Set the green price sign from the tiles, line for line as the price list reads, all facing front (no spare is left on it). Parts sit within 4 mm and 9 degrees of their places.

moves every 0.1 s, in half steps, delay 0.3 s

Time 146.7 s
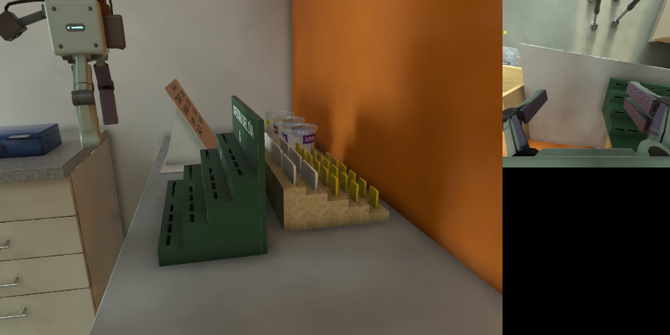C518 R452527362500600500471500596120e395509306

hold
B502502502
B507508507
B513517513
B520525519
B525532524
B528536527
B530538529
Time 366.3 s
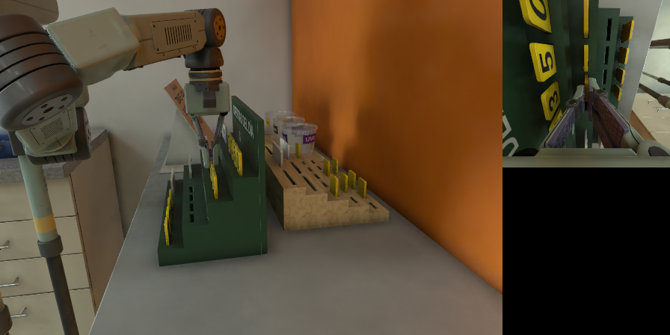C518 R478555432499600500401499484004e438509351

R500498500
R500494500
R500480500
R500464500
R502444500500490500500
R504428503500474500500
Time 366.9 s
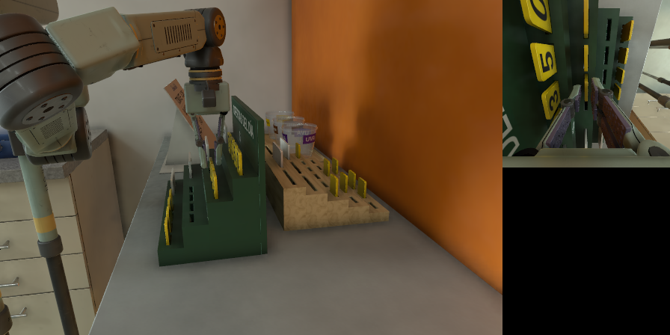C518 R478555432499600500401499484016e438508351

R509422506500458500500
R515424507500446500500e543500521
R525428509500440500500e550500527
R532436513498438500500e534478532
R541444517498436500500e535474536
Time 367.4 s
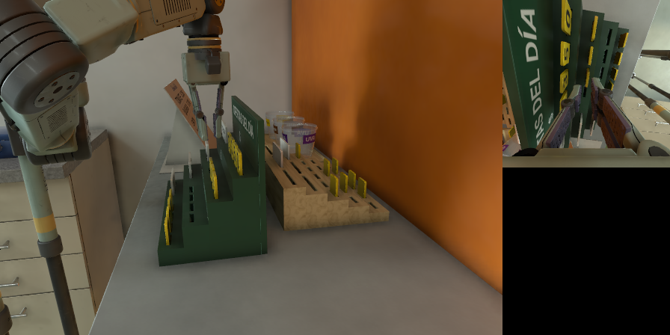C518 R479539432500600501406500467016e440504354

R547456518500438500500e547492537
R557470520500438500500e541488537
R561484521500438498500e537490536
R561492521500438498500e536494534
R561500519500440498500e532496531
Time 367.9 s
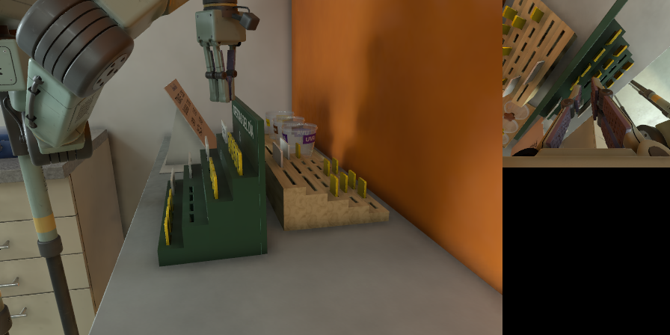C518 R488522436499600500439500421016e452501363

R562508517498440498500
R560514517498438498500e537512530
R560520517500438498500e527506526
R558522516500438498500e531512527
R558524516500438498500e529512527
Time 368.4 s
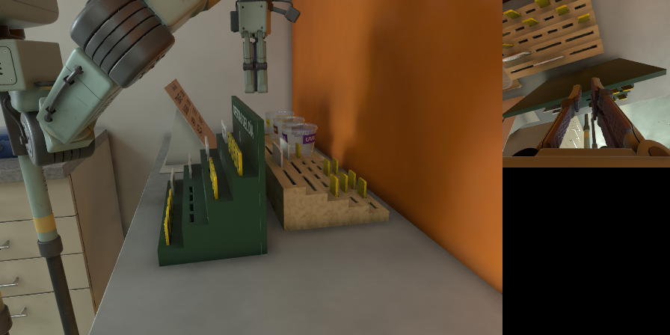C518 R504521441499600500491500400016e462500372

R558528514500438498500e523506525
R557530512500440498500e524512523
R554532514500440498500e530522525
R556536514500440498500e521510525
R556540514500438498500e519508525
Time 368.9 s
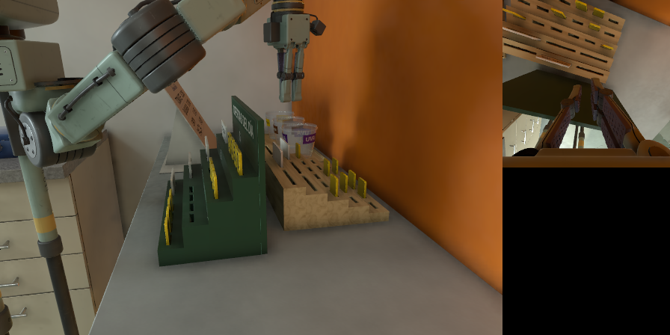C518 R520526445499600500548500412016e470503380

R554540514500438498500
R552544513500440498500
R554550514500438498500
R554554514500438498500e523524527
R550560513498440498500e517514524
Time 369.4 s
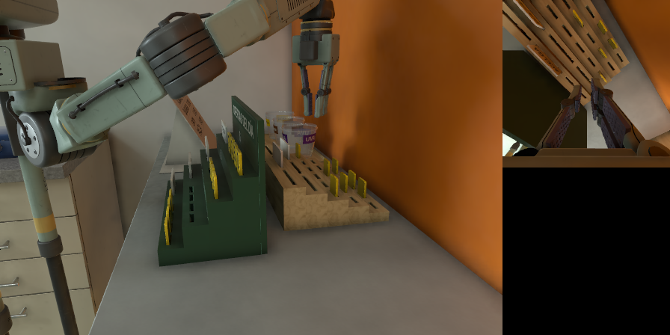C518 R535536449499600500588501452016e477507387

R547564512498444498500e518520522
R535560509500464498500
R523558505500484498500
R511544504
R504532503
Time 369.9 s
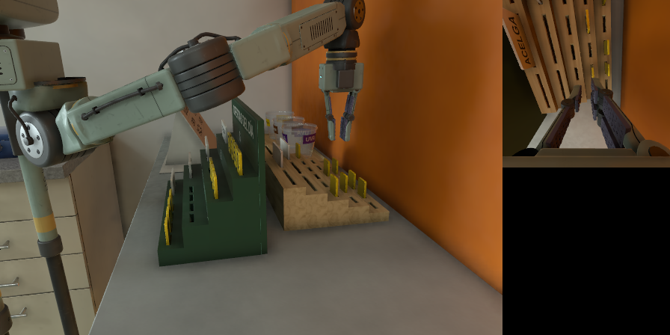C518 R548551453500600500600500506016e484514395

R500516500
R500506498
hold
hold
hold
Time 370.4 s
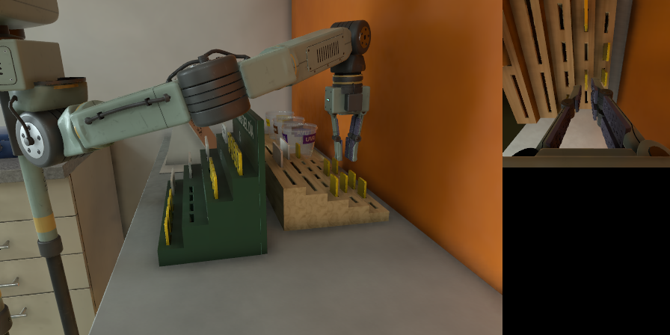C518 R552562453500600500599500513016e485519395

Re496482501
Re487458501
Re485446505
Re484446509
Re483450511
hold
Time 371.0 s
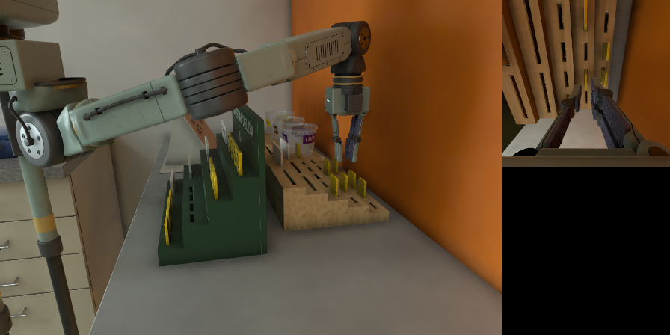C518 R552562453501600500599500513016e484515395

hold
hold
R500512500
R500524502502498502500
R500534502e508532489
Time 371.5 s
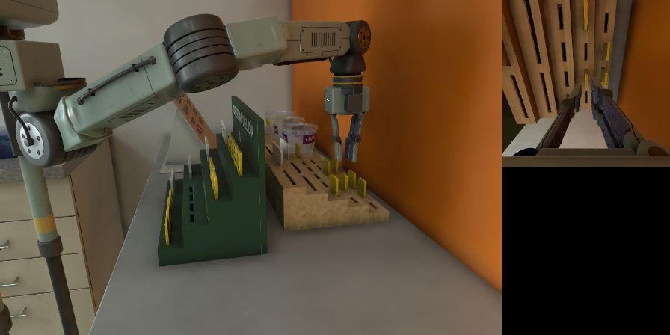C518 R552562453501600500599499513016e481506397

R500538502e510534490
R500536500
R500530500
R500520500
R498516500
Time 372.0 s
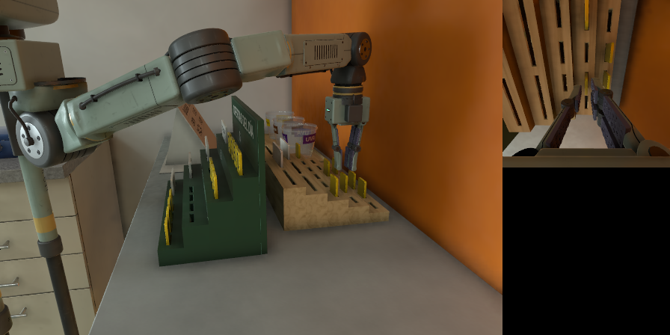C518 R552568454499600500599501514016e483511395

hold
hold
hold
R502500500500500500484
hold
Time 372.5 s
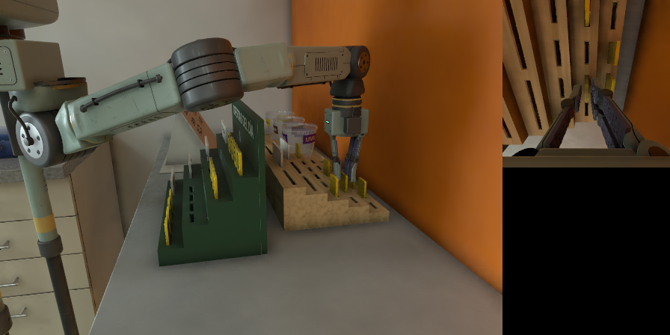C518 R551574454499600500599500514016e483513395

hold
hold
hold
hold
hold
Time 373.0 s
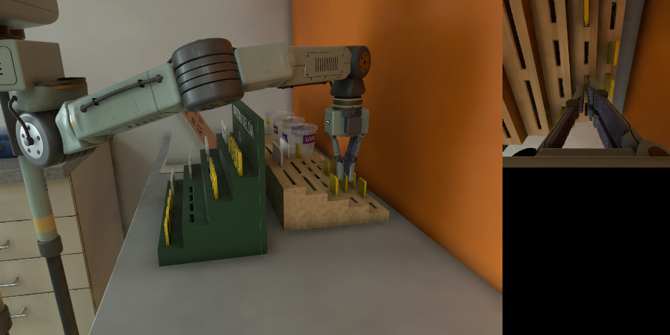C518 R552574454500600500599500514005e483513395

hold
R500498500
R500496500
R500484500
R500470500
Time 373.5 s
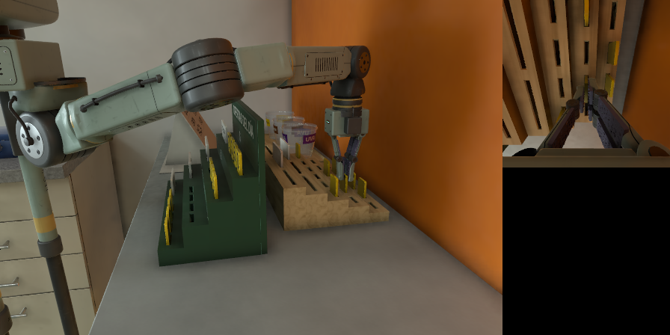C518 R552574454500600500599500514004e483513395

R498448500
R498426500
R492414498500510500500
R478414497500530500500
R464418495500546500500e482468490
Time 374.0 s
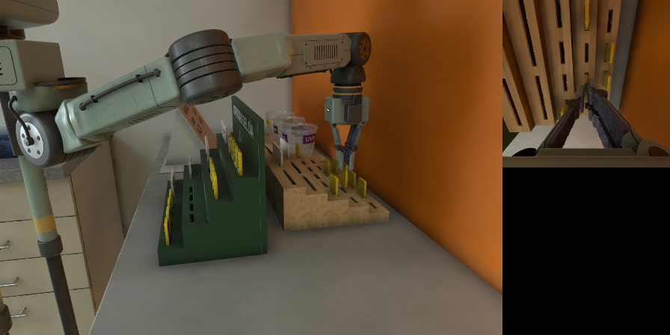C518 R552567454500600500599500514004e483511395

R455426492500558502500e479476481
R453436492500562502500e482482480
R450440494500564502500e477476481
R448444493500564502500e477480481
R446446493500566502500e477482481
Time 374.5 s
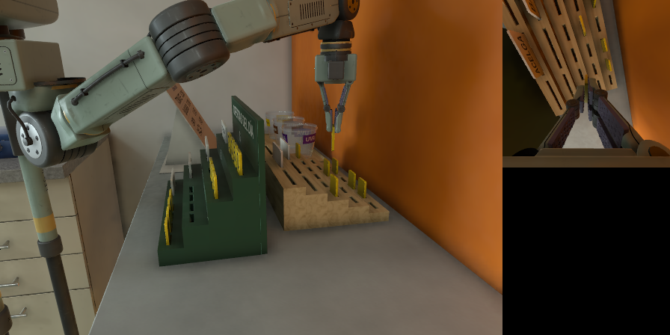C518 R543543452500600501597500477004e478501394

R449452491500564502500e475478481
R446454493500566502500e479484481
R446458493500564502500e475482481
R444460492500566502500e475484481
R444464492500564502500e475486481
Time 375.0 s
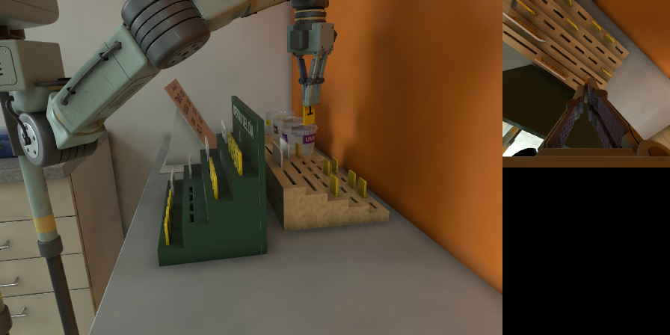C518 R529528450500600500567500426004e471495388

R442466494500564502500e478492479
R442468492500564502500e476492479
R440472492500566500500e468484479
R439478491500564502500e470490477
R435482490500564502500e468490477
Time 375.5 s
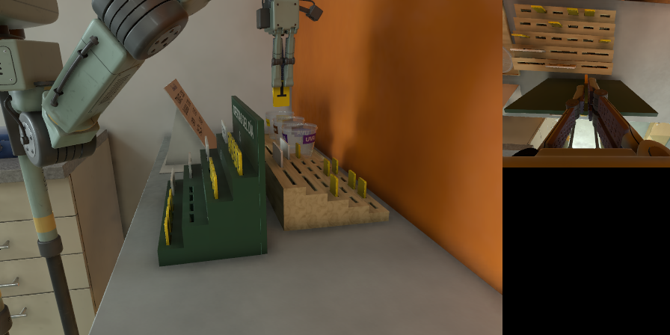C518 R514518449500600500512500401004e464491382

R435490490500564502500e473498474
R430498491500566502500e467498471
R432512492500564502500e472506468
R432524492500564502500e466506466
R438540493502564502500e473516464
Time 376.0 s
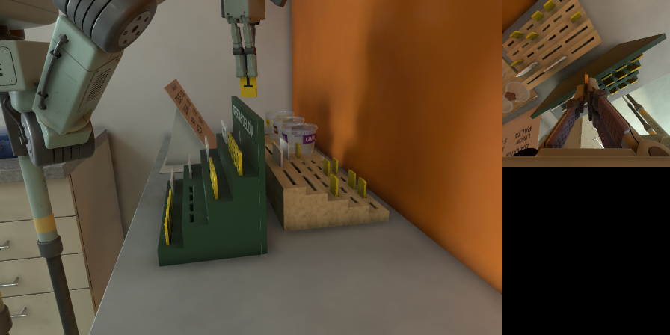C518 R497513446501600500453500411004e455489375

R446554493502566502500e473518466
R456568495502566502500e483528466
R466580495500566500500e480522471
R478584497500552500500e476512477
R486582499500530500500e485512483
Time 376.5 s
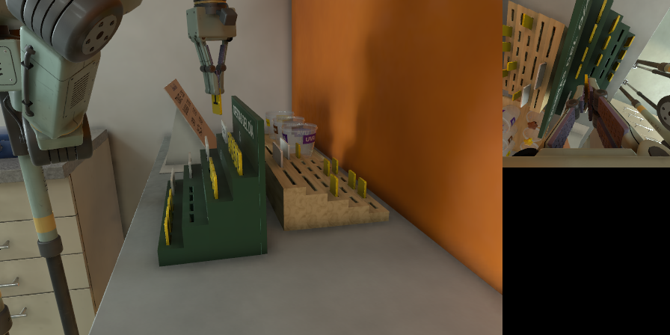C518 R480523444500600500411500454004e447491367

R494572501502512500500
R500558500
R500544500
R500528500
R500516500
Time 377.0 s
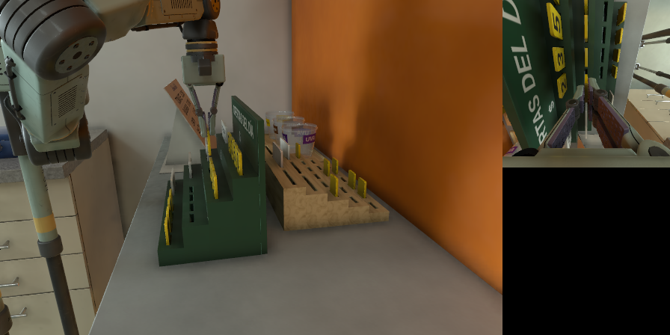C518 R476543444500600500401500484004e443496361

hold
hold
R500500500
hold
R500502500
R500504498500500502500
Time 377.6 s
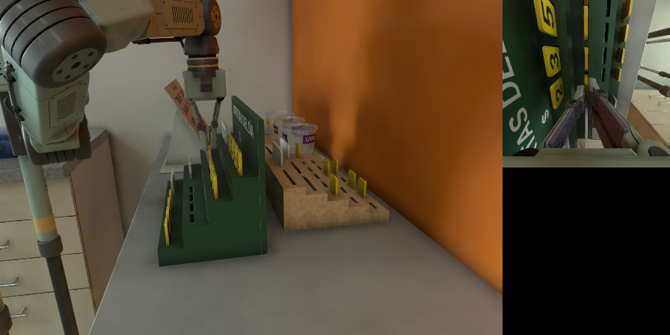C518 R476550444500600500401500485004e444498359

R500508498
R500510498
R500510500
R500510500
R500512500
R500512500
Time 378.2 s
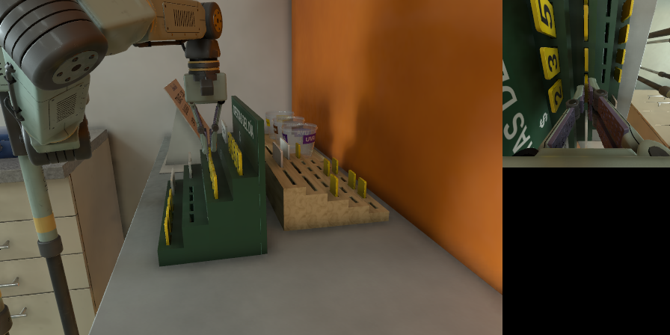C518 R476552443499600500401499484004e444498359

R500510500
R500510500
R500512500
R500512500
R500500500
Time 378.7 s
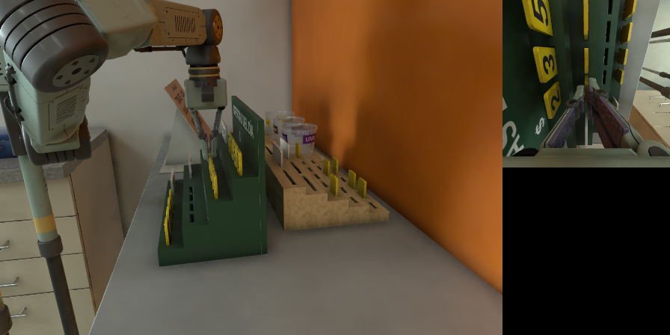C518 R476555443500600500401500485004e444499359

hold
hold
hold
hold
hold
R500500500500500500510
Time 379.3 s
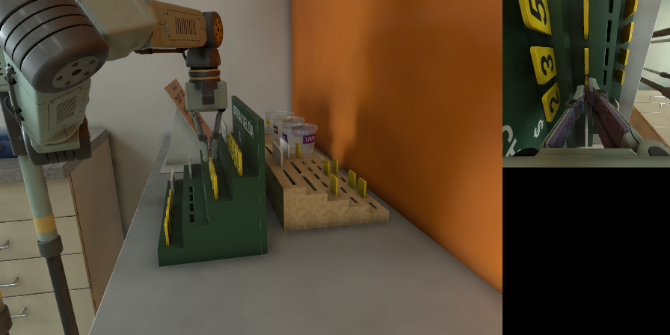C518 R476556443500600500401500485004e444499359

hold
hold
hold
hold
R500498500
R500496500
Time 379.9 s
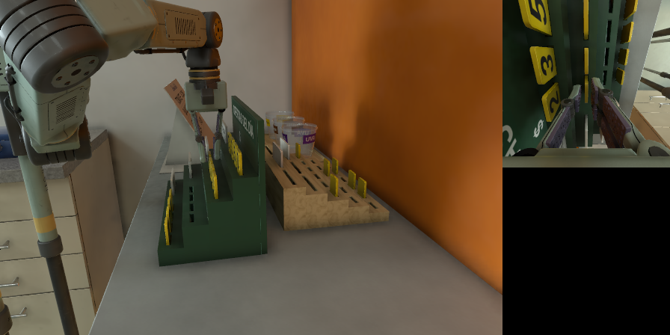C518 R476556443500600500401500485016e444499359

R500484500
R500468500
R500446500500490500500
R502426500500474500500
R508416502500458500500
R516416503498446500500e537504520
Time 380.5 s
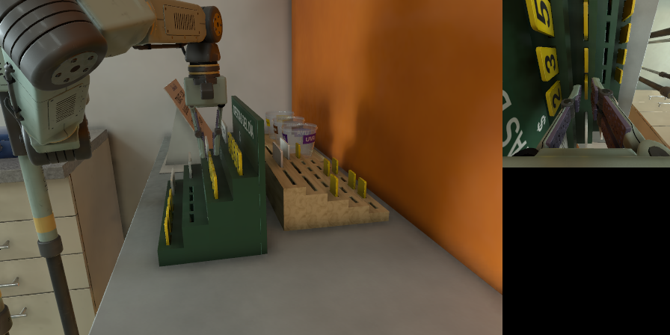C518 R476552443500600500401500484016e444498359

R524422503498438500500
R534428505500434500500
R545440508500434500500
R556452508498436500500
R563468509498436500500e539498537
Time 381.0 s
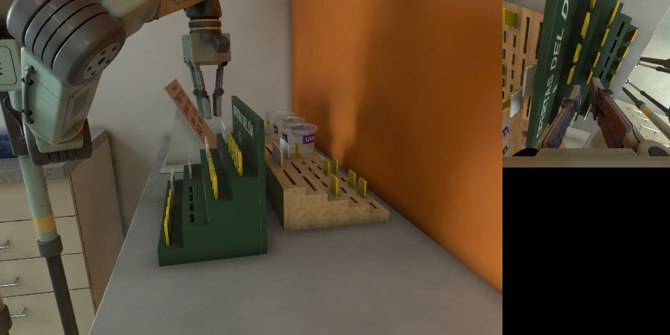C518 R479531444500600500415500447016e450498363

R567480510500436500500e534500534
R572490509500434498500e536504534
R572500509500434498500e531504529
R571508511498434498500e529504529
R567512510498436498500e529508529
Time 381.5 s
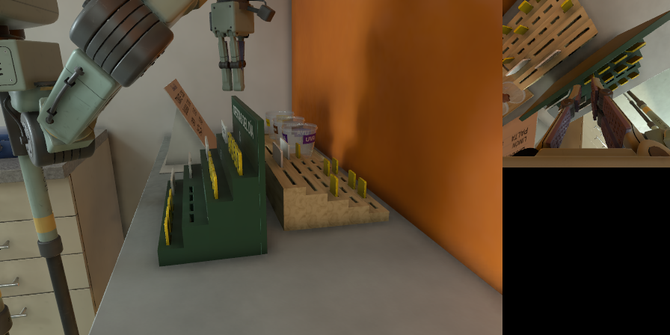C518 R494519446499600500460500408016e462499372

R567516510500436498500e527512528
R570518509500434498500e527514528
R568520508498436498500e529516529
R565524510498436498500e521504527
R567528510500434498500e515500526
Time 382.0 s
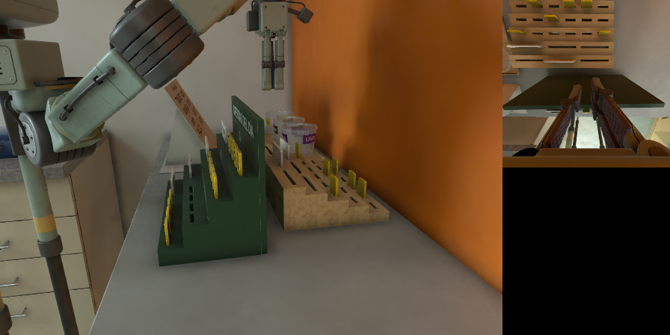C518 R512520448500600500520500402016e470501381

R565528510501436496500
R567530510501436496500
R569534511498434498500e521506535
R569538511498436498500e519504537
R569538511498434498500
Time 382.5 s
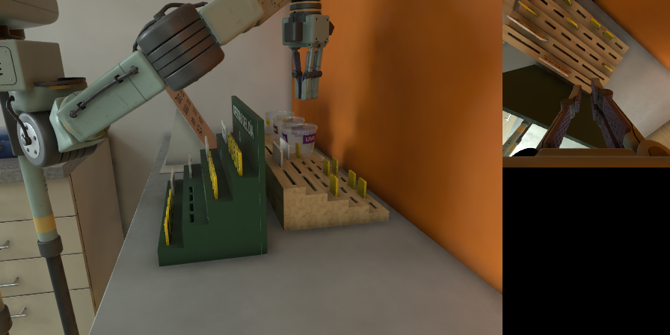C518 R530526451500600500571500430016e476504389

R572546509498434498500
R576552510498434498500
R571552511498446498500
R563550509500462498500
R546542506501480496500
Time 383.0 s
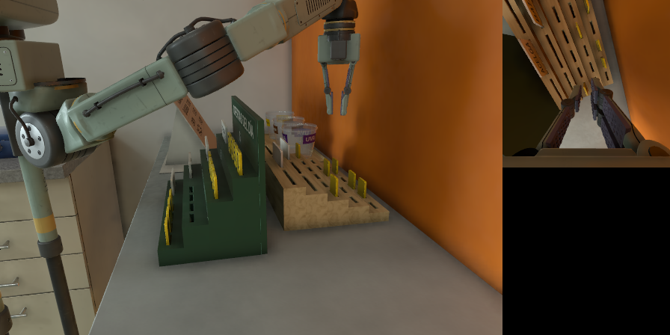C518 R548536453500600500599500484016e483508400

R528530504
R512520502498498498500
R504520501
R502518500
hold
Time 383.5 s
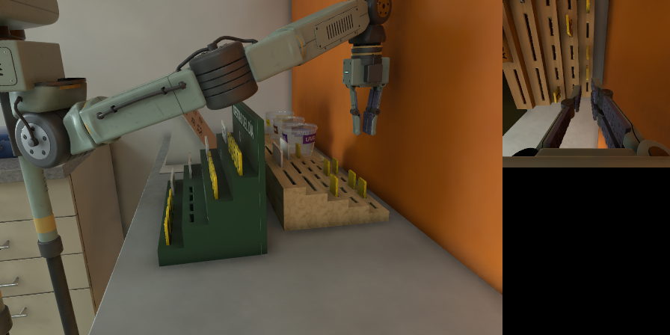C518 R562548455501600500599499514016e488514410

hold
hold
R500500500e496488497
Re490472498
Re487460501
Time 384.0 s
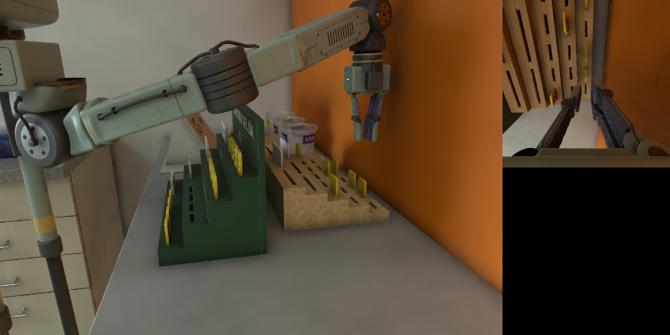C518 R563551456502600500599498514016e489516409

Re485458503
Re484456507
Re483458511
Re485460513
Re485462515
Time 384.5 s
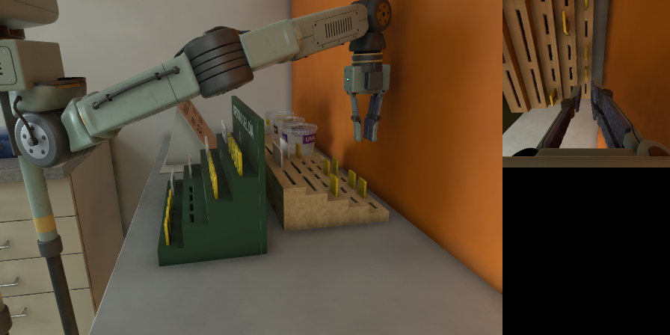C518 R563551456502600500599498514016e486508409

Re484464517
hold
hold
hold
R500514498
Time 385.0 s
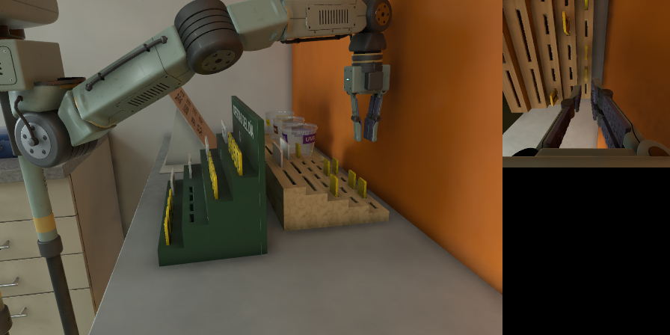C518 R563551456502600500599498514016e482498413

R500530500e507520485
R500544498e511532476
R500552498e512536474
R500558498e514542474
R500562500e513544476
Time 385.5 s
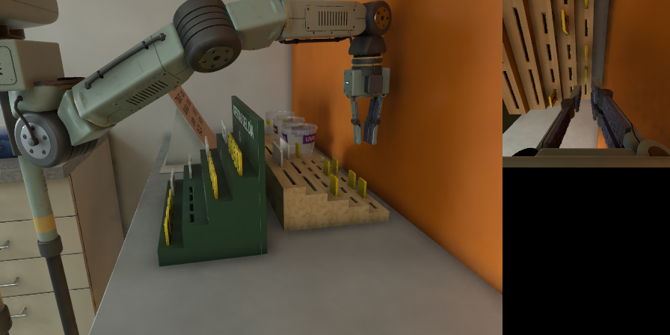C518 R563554455502600500599498514016e483499412

R502560498502502500500e508534481
R502552498
R498542500
R500534500
R500526500
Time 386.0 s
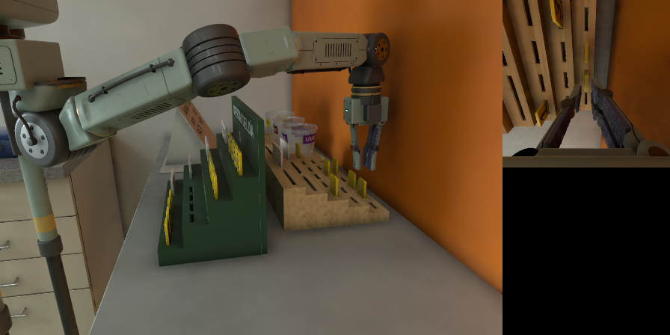C518 R563568455502600500599499514016e486509406

R500518500
R500508500
hold
hold
R500500500500500500484
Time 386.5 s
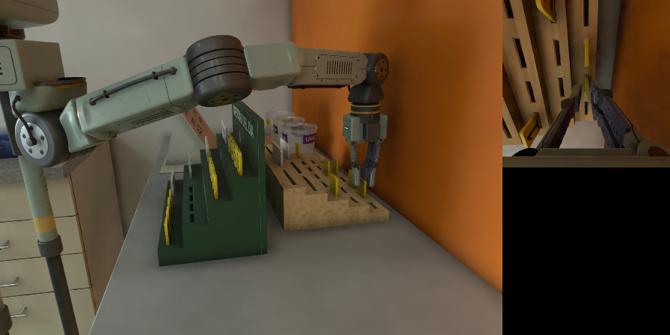C518 R563578455501600501599498513016e487513405

hold
hold
hold
hold
hold
hold
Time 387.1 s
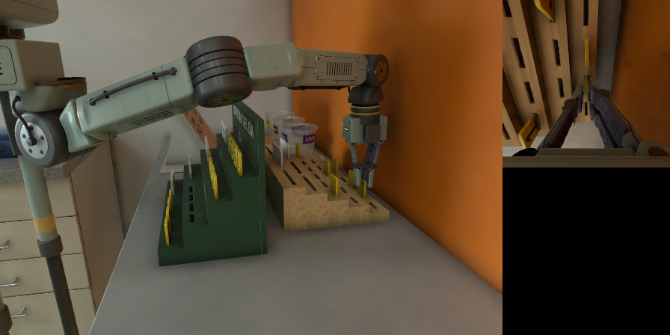C518 R563578455502600501599498513005e487513405

hold
hold
R500498500
R500492500
R500476500
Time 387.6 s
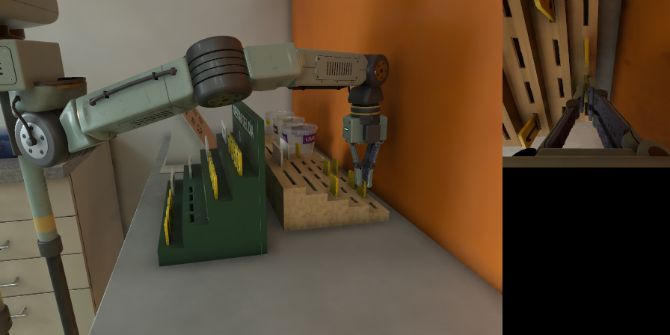C518 R563578455502600501599498513004e487513405

R500460500
R500440500
R500432500
R500452500
R497480495500502500500
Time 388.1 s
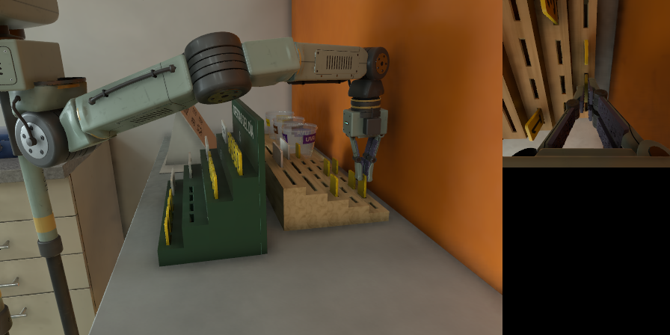C518 R563573455502600501599498513004e486511405

R482482470500512500500e487496463
R465468442500526500500e476496431
R455456421502542500500e464490417
R456456417502554502500e461490424
R457460415502562502500e458490428
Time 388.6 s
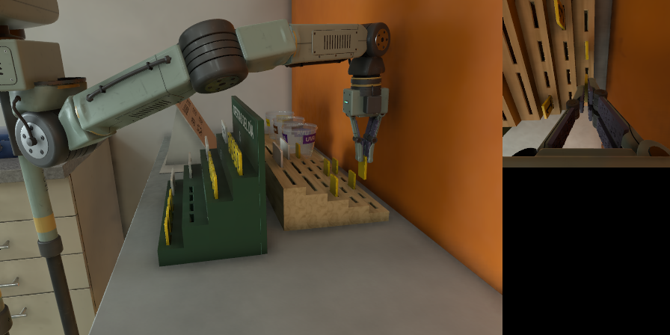C518 R561562453502600500600498510004e484507404

R458464420501564504500e456488438
R459464422500564502500e459494442
R458466428500564502500e458492448
R458468430502564502500
R455468431502564502500e450486455
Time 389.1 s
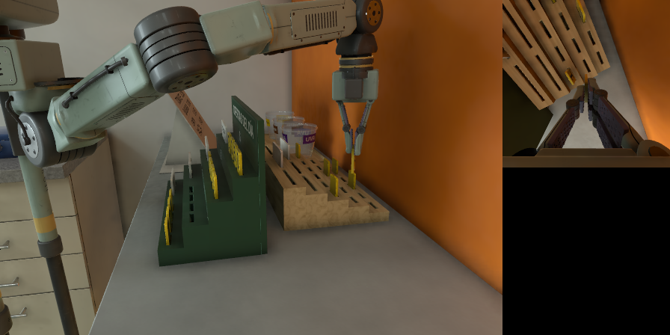C518 R550551431502600501592498461004e473504383

R454470435502562502500e454498456
R454472437500562502500e449490459
R451474441500562502500e446482464
R446474444500562502500e449496463
R442476447502562502500e444498464
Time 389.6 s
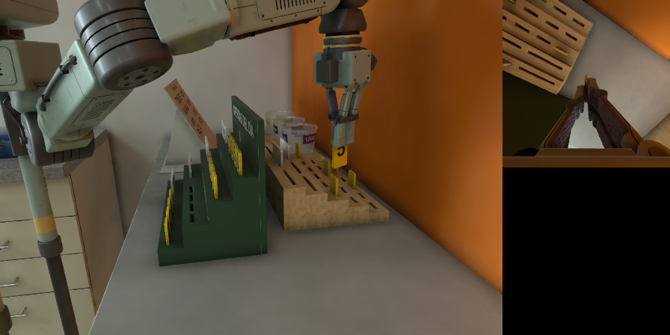C518 R538542412502600501555500416004e460501369

R439478450502562502500e440490467
R435478458500562502500e444506464
R430480465500562502500e449520463
R424486472502562502500e444520464
R420488481502562502500e443516470
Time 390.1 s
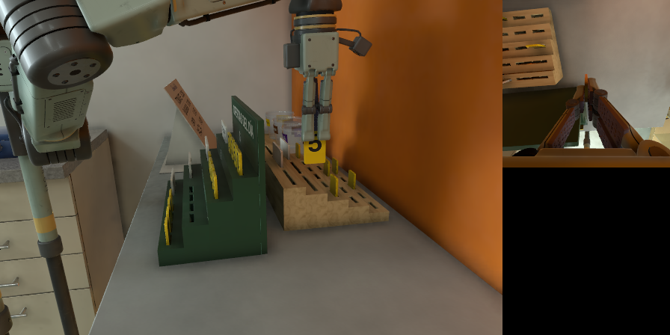C518 R525536399501600500505500400004e444498359

R416494492502562502500e438512473
R416500503502562502500e437510477
R413508514502562502500e436504482
R413516525500562502500e437504487
R415526535501562504500e439500491
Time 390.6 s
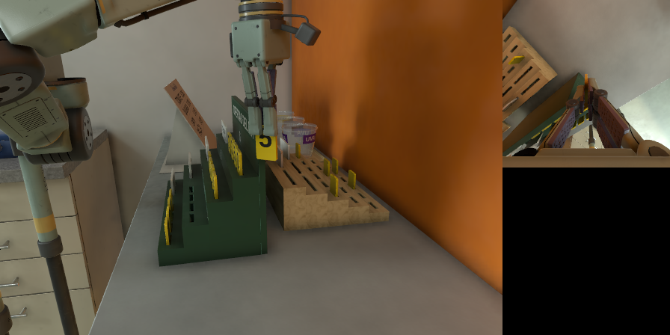C518 R502532391502600500444501417004e428503350

R420536542502560502500e444502492
R427552544502556502500e450504494
R440564544502550502500e463512492
R463570531504530503500e480520490
R482570517e492526488
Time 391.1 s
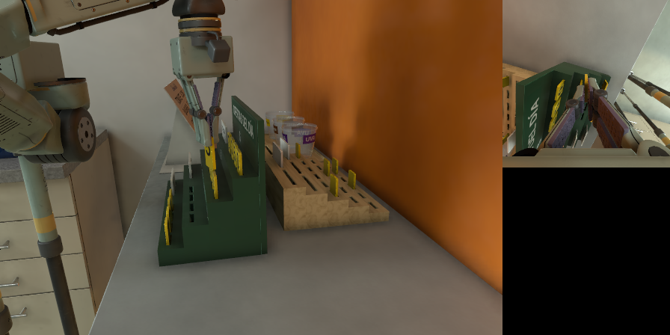C518 R480537398501600499408501462004e410503346

R494560507502500500500e498526489
R497550504
R500534502
R500522500
R500512500
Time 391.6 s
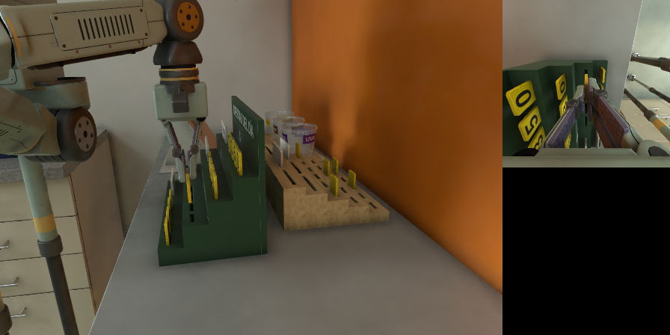C518 R470555405500600500401500484004e405508344

R500504500
hold
hold
R500502500
R502504498
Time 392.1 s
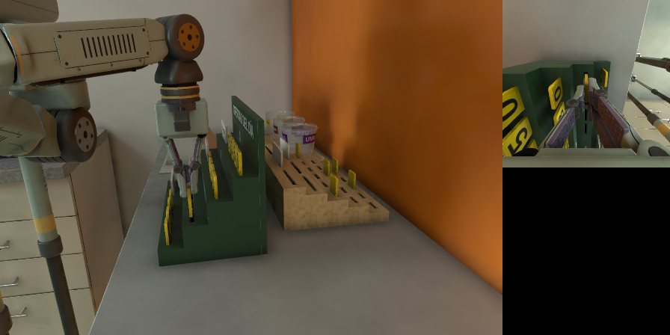C518 R470560405500600500401500484004e405510343

R502506498
R500510500
R500512500
R500510500
R500510500
R500512500
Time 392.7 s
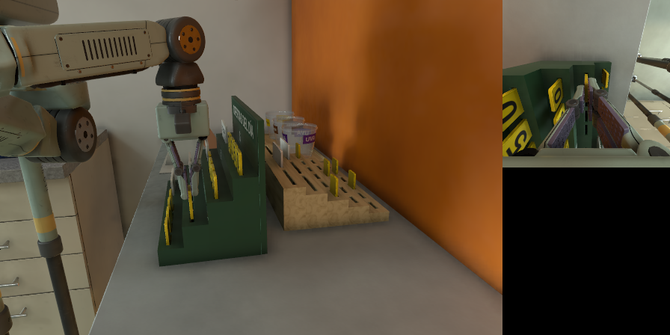C518 R470561405500600500401500484004e405511343

R500512500
R500512500
R500510500
R500510500
R500510500
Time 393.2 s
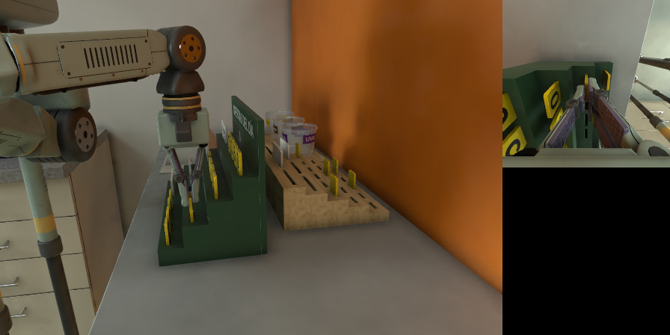C518 R471565405500600500401500484004e405512343

R500500500
hold
hold
hold
hold
